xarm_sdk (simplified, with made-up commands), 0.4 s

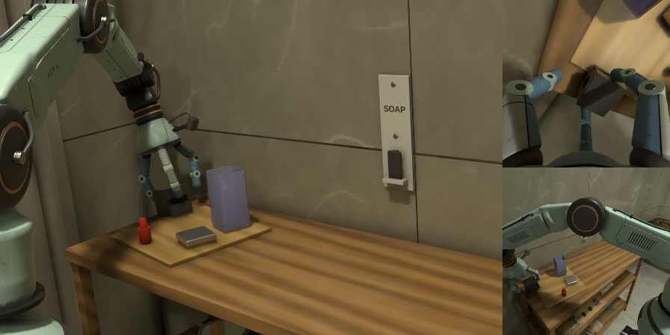R 515 333 49, 5 -33 -94, -99 9 -8, 81, tips 0 -48 147, 43 24 147, -42 24 147. Base. Camera -345 -784 448, 67 70 -25, 70 -71 -10
arm.set_servo_cartesian([515.4, 333.2, 49.0, -174.9, -18.6, -97.0])
arm.set_gripper_position(484)
arm.move_thumb(0.0, -47.6, 146.8)
arm.move_index(42.6, 24.2, 146.6)
arm.move_middle(-42.4, 24.0, 146.5)
base.move(0.0, 0.0, 0.0)

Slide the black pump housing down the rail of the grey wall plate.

arm.set_servo_cartesian([515.5, 333.2, 49.1, -174.9, -18.5, -96.9])
arm.set_gripper_position(228)
arm.move_thumb(0.0, -37.1, 144.7)
arm.move_index(27.9, 16.3, 143.1)
arm.move_middle(-27.7, 16.6, 143.0)
base.move(0.0, -0.1, 0.0)
